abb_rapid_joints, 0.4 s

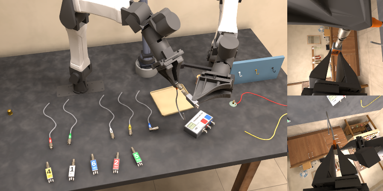R joints 50 4 83 46 104 31, 352 19 240, 63 38 -68, -32 92 22, 10. L joints 23 -10 129 -18 79 80, 441 56 247, 81 -56 -19, -7 22 -97, 19. Camera 1065 -229 939, -69 14 -71, 20 98 0
T_ROB_R: MoveAbsJ [50.2,4.4,83.4,46.4,104.1,30.5], vmax, fine, tool0;
T_ROB_R: g_MoveTo 10.0;
T_ROB_L: MoveAbsJ [22.9,-9.6,128.6,-18.0,78.6,79.6], vmax, fine, tool0;
T_ROB_L: g_MoveTo 19.0;

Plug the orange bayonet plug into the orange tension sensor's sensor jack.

T_ROB_R: g_MoveTo 0.0;
T_ROB_L: g_MoveTo 9.0;
